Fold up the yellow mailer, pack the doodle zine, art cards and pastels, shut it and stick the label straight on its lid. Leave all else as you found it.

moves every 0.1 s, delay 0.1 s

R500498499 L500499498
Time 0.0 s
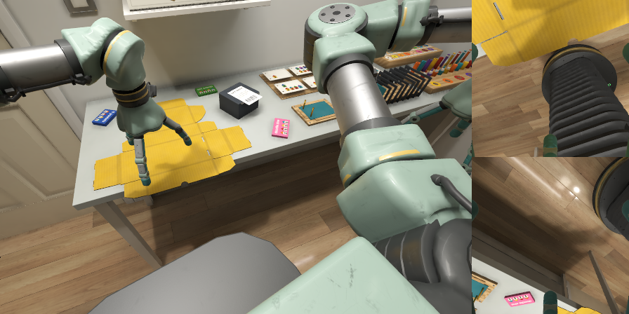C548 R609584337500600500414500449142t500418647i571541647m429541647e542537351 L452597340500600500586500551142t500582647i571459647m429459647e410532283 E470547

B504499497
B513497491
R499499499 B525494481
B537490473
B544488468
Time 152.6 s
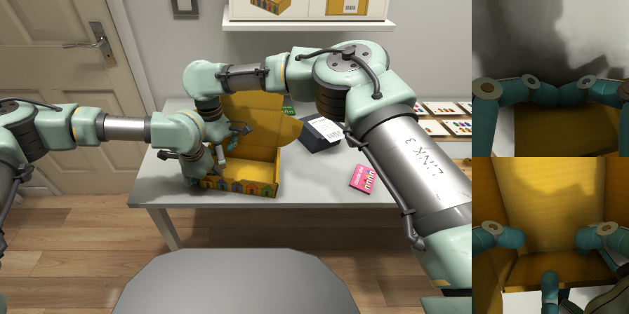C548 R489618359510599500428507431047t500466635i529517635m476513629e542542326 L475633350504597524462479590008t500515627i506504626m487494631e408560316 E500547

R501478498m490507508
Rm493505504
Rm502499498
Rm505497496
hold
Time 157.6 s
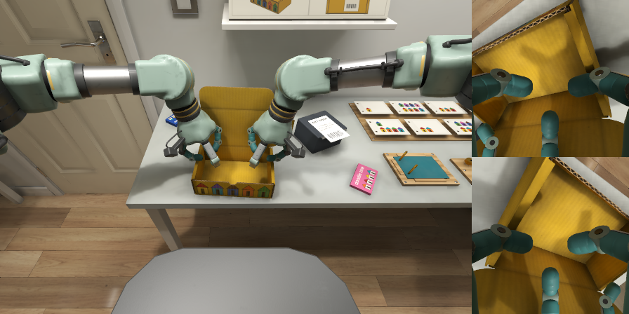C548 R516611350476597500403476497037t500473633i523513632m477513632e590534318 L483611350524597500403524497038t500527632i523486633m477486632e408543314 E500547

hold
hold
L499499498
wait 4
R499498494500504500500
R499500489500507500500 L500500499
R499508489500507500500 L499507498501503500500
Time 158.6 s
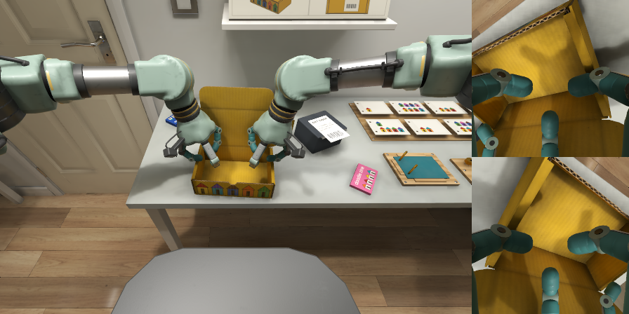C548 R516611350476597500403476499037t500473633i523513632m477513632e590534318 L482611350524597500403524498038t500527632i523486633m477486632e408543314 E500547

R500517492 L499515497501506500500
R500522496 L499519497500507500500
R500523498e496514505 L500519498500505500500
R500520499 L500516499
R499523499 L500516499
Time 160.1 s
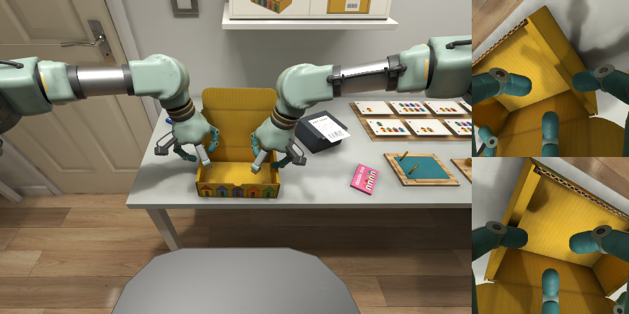C548 R519613347478598501402478502046t500465638i525515632m475514632e591533317 L478610349522597499403522512044t500533637i525486633m475486633e406544313 E500547

R553499491504482497500t500500498i504502502m497502502 L453472501509543504500t500498496i502499500
R556505495504479496500t500504497i505503504m495503504 L450475506509545505500t500499498i503498501m497498501
R557507499504478495500t500504498i505503505m496503505 L448476512508541505500t500500499m498499501
R557507501504478494500i504502504m496502504e531511481 L449476514506535505500
R557507502503478494500t500497504i503502505m497502505e529512481 L461481511504523503500
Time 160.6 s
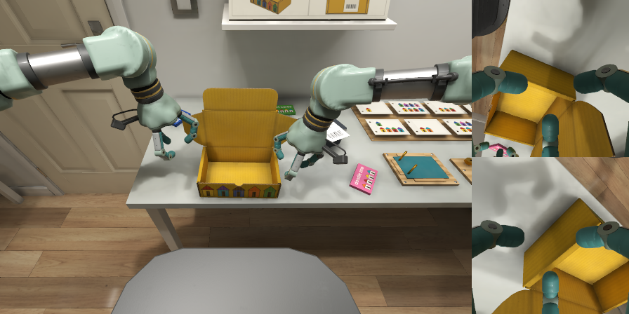C548 R539613346482598501404482477055t500465637i531518637m469518637e606535310 L459600351516599499423513562049t500532634i528484633m472484633e396542307 E500547

R557507503503478494500t500497503i502501503e526512482 L477488505502513502500
R557507505503478494500t500494506i504502505m496502505e525514482 L490494501
R556508506502478494500t500498502i502501502m498501502e522513483
R556508507502478494500t500495505i504502505m496502505e520513484
R556508507502478495500t500499502i501501502m498501502e518513485
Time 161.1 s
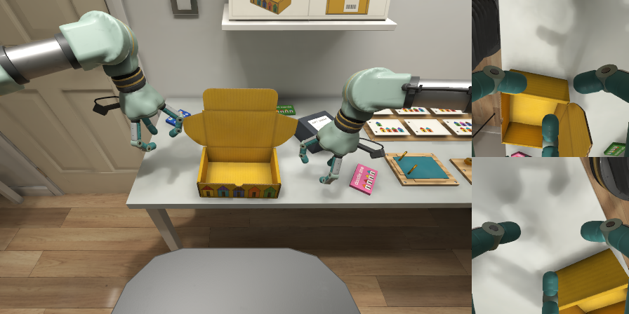C548 R560617348489599500414491450066t500460642i536521643m465521643e617540303 L451596353514599499433510574049t500532633i528484634m472484633e392541304 E500547

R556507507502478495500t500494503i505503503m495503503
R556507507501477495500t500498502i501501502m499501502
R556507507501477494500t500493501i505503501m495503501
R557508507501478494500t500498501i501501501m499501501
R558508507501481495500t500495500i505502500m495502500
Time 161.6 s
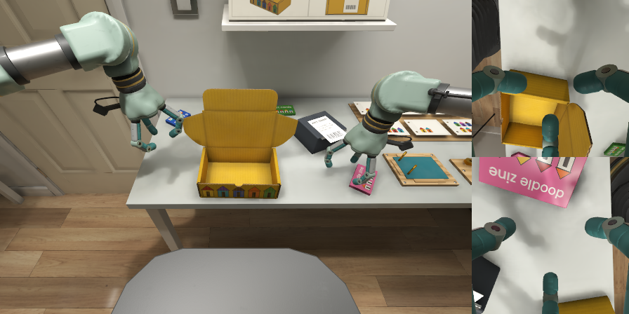C548 R581620352495600500432497427078t500453646i541524646m459524647e624545297 L451597353514599499433510574049t500532633i528484634m472484633e392541304 E500547

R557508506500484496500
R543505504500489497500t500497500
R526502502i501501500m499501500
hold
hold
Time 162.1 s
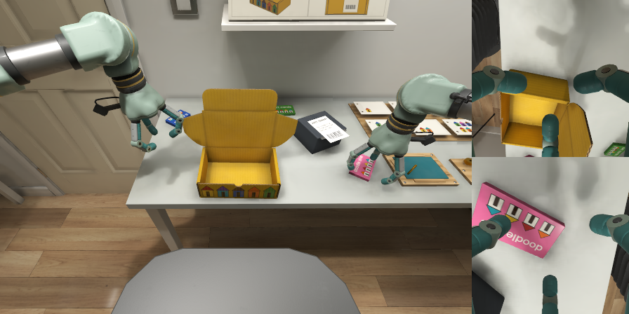C548 R598623354500600500445499416086t500449647i544525646m456525647e628549292 L451597353514599499433510574049t500532633i528484634m472484633e392541304 E500547

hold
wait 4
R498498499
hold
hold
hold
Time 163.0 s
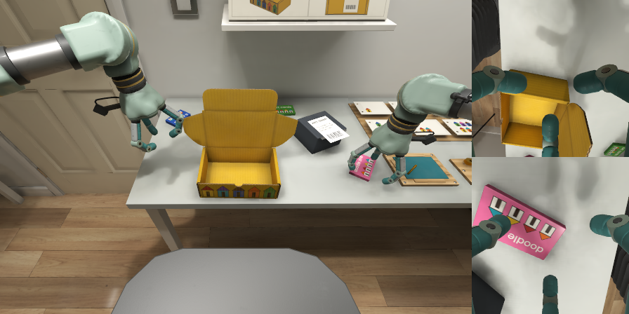C548 R598623355500600500446500416087t500449647i544526646m456526647e628549292 L451597353514599499433510574049t500532633i528484634m472484633e392541304 E500547

hold
R505503513
R510508526
R512513535
R512517533
R508518523
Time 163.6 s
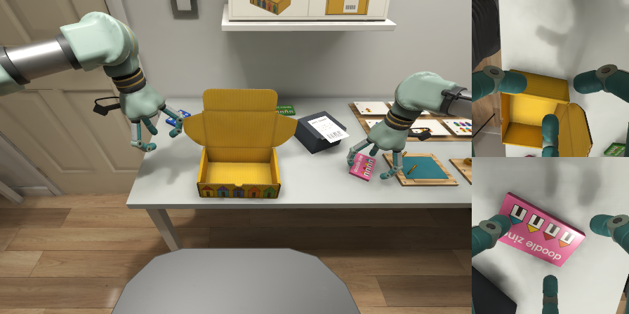C548 R601626362500600499446499416087t500449647i544526646m456526647e625551296 L451597353514599499433510574049t500532633i528484634m472484633e392541304 E500547

R505518513t500503500i498499500m502499500e488511514
R502513505t500504500i495497500m505497500e492507509
R501508501t500503500i498499500m502499500
Rt500504500i495497500m505497500
Ri497499500m503498500
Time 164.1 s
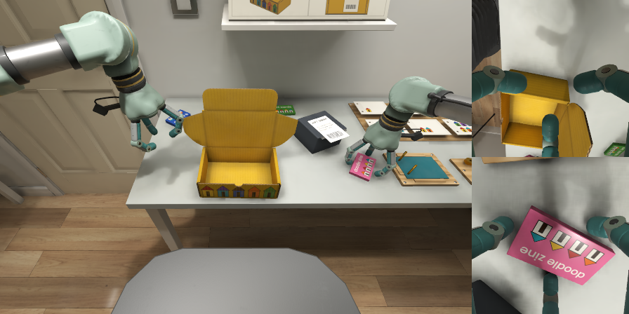C548 R603631367500600500446500416080t500452647i541524646m459524647e621554301 L451597353514599499433510574049t500532633i528484634m472484633e392541304 E500547

Rt500503500i495497500m504497500
Rt500507499i490494499m510494499
Rt500511498i484491497m515491497
Ri488493498m512493498
Rt500509498i488493497m513492497
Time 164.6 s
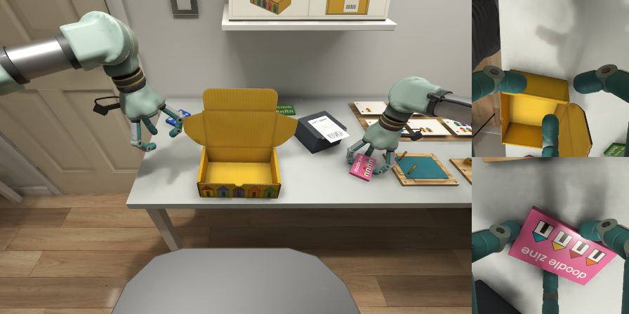C548 R603631367500600500446500416065t500460646i534520646m465521646e621554301 L451597353514599499433510574049t500532633i528484634m472484633e392541304 E500547

R500501498
Ri488493497
R500502498m513493497
hold
R499501498
R494493497500501500500
R485485494500503500500
R469477490500508500500
R454471485501513499500
R442471481500517499500i487495497m513494497
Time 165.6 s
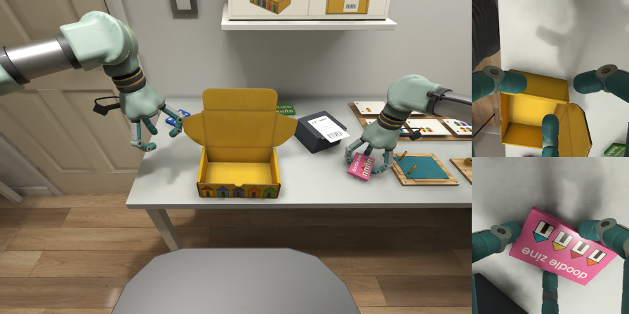C548 R599629366500600500443499418063t500460646i535519646m465520646e621552300 L451597353514599499433510574049t500532633i528484634m472484633e392541304 E500547

R436472480500520500500e487475510
R434474479500521500500e482474514
R434475479500522500500e479472515
R433476478500522500500e475472517
R433478477499523500500e470472519
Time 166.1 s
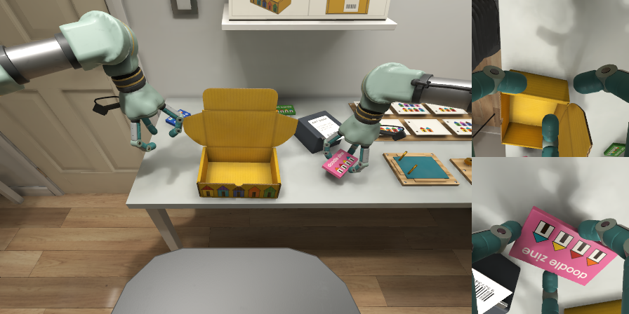C548 R577619359500600501425501433063t500460646i534519646m465520646e617542303 L451597353514599499433510574049t500532633i528484634m472484633e392541304 E500547

R432480478499523501500e465472521
R431482479499523500500e461474522
R430484481500522500500e456475523
R429487483500522500500e451478524
R428490486500522500500e445479524
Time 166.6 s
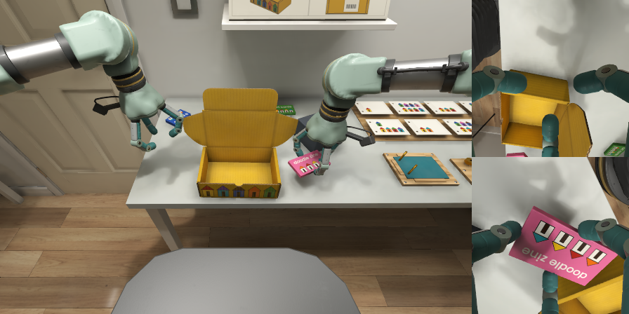C548 R551612351500600500409500458063t500460646i534519646m465520646e605531310 L451597353514599499433510574049t500532633i528484634m472484633e392541304 E500547

R428493490500522501500
R428496495500523501500
R428499500500522501500
R429502506500519500500i487495497m513495497
R433504510500516500500
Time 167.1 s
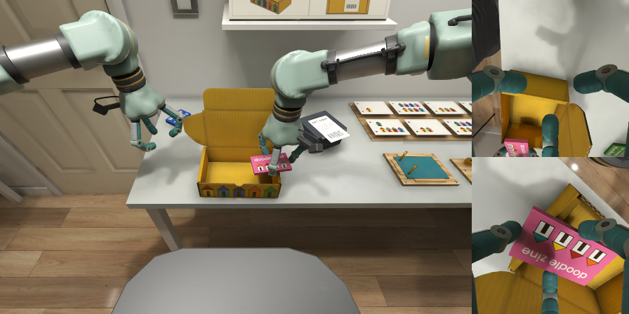C548 R525609347500600500401500486063t500460646i534519646m465520646e583524318 L452597353514599499433510574049t500532633i528484634m472484633e393541304 E500547

R450504508
R470502505
hold
R498498500501501501500
hold
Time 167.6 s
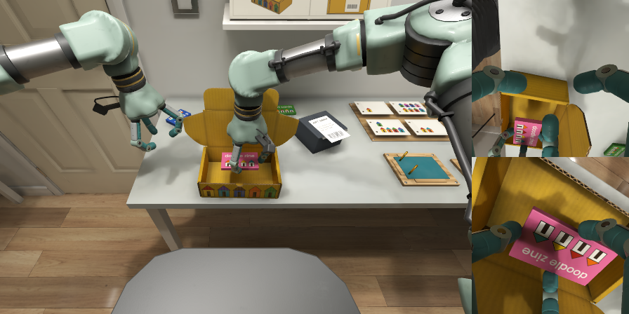C548 R507611349501600499400501500063t500460646i534519646m465520646e566525322 L452597353514599499433510574049t500532633i528484634m472484633e393541304 E500547

hold
hold
hold
hold
R502499498
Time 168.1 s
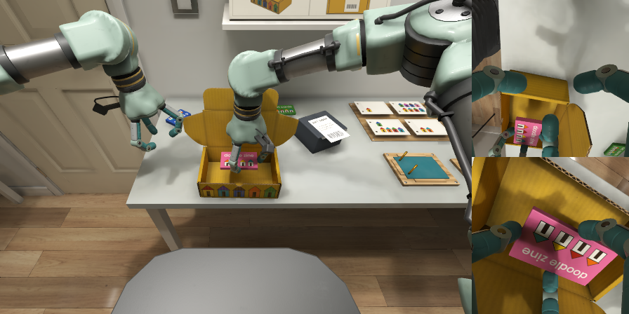C548 R506611349500600500400500500063t500460646i534519646m465520646e566525322 L452597353514599499433510574049t500532633i528484634m472484633e393541304 E500547

R503499498
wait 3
R501499499
Ri486496497m514496497
hold
R501508499
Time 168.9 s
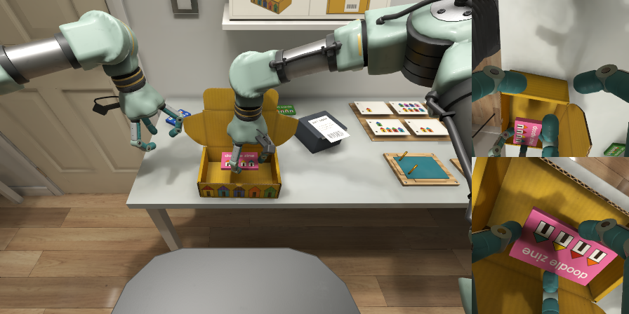C548 R507611349500600500400500500063t500461646i534519646m466520646e566525322 L452597353514599499433510574049t500532633i528484634m472484633e393541304 E500547

R501525500
R501540500e494528509
R501548500e492533510
R501545499
R501538498
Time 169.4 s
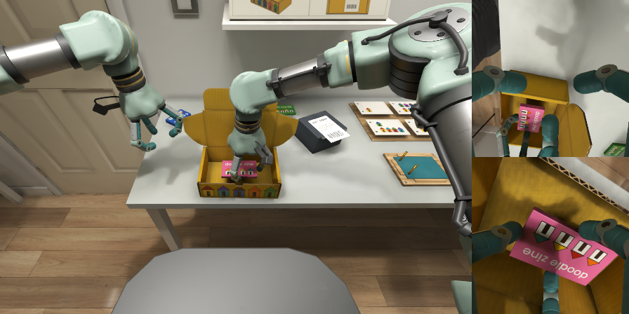C548 R507622350500600500400500500063t500461645i534520646m466521646e565531323 L452597353514599499433510574049t500532633i528484634m472484633e393541304 E500547

R501527498
hold
Rt500503500i493498499m507497499
R501501499t500501500i499500500m500500501
R501491499t500499501i501501501m499501501
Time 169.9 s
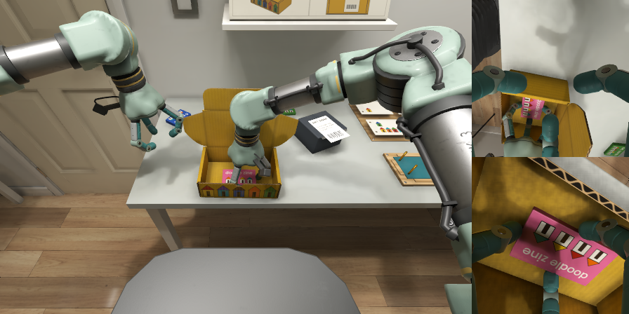C548 R507630350500600500400500500064t500460646i535520646m465521646e564538325 L452597353514599499433510574049t500532633i528484634m472484633e393541304 E500547

R501473499t500498501i502502501m498502501
R504456498t500496501i503502501m497502501
R509446496t500494500i504503500m495503500
R521449492500502500500t500494500i505503500m495502500
R536459487500504500500t500495500
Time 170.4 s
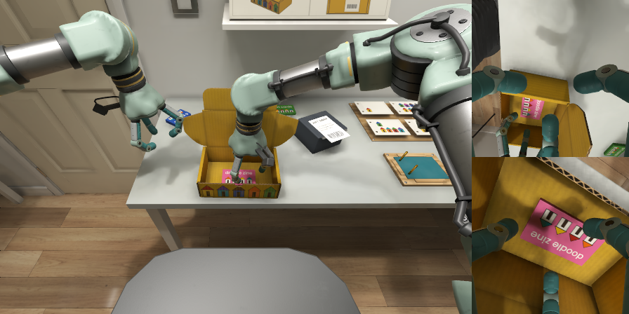C548 R508619349500600500400500500075t500455647i539523647m461524647e566531323 L452597353514599499433510574049t500532633i528484634m472484633e393541304 E500547

R551469484500507500500t500498500i502501500
R561478480499508500500t500499500e554479478
R566483479499509500500
R568487478499510500500
R569490478500510500500
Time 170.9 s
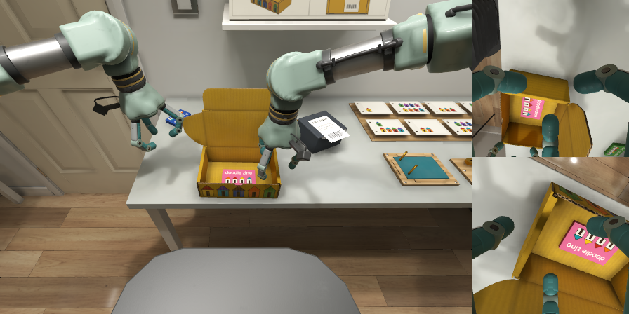C548 R527608344500600500400500509080t500452647i541524647m459524647e583521316 L452597353514599499433510574049t500532633i528484634m472484633e393541304 E500547

R570492478500510500500e563503467
R570494479500510500500t500501500i499500500m501499500e564510464
R570495479500510500500e562515462
R570496480499510499500e561521459
R570496480500510499500e557522456
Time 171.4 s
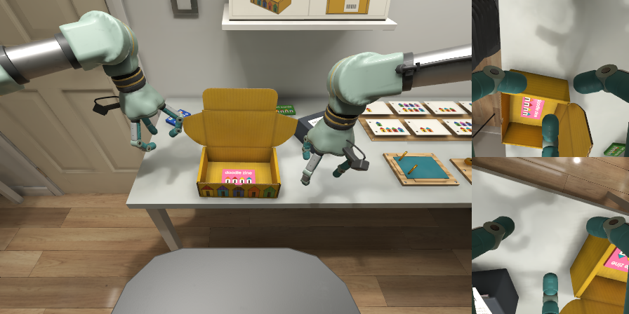C548 R553606337499600500402499522079t500452647i541524647m459524647e608521304 L451597353514599499433510574049t500532633i528484634m472484633e392541304 E500547

R570497480500510499500t500503500i497498500m503498500e554524453
R570497480500510500500t500501500i499499500m501500500e551528450
R570497480500510500500e546528448
R570497480500510500500i501500500
R570497480500510499500
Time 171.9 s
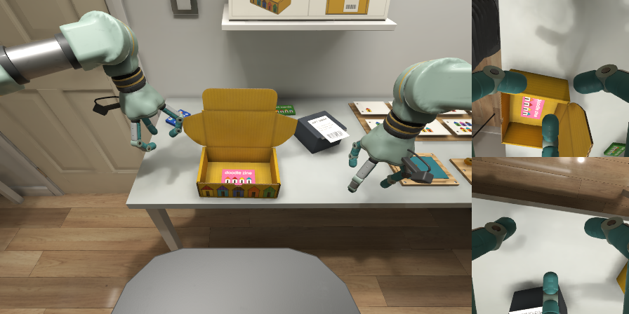C548 R580605331499600500406499534076t500454647i539523647m461523647e629530286 L451597353514599499433510574049t500532633i528484634m472484633e392541304 E500547

R569496480499508499500e531530449
R557496483499506499500e523525459
R538497488
Rt500501500
R506498497
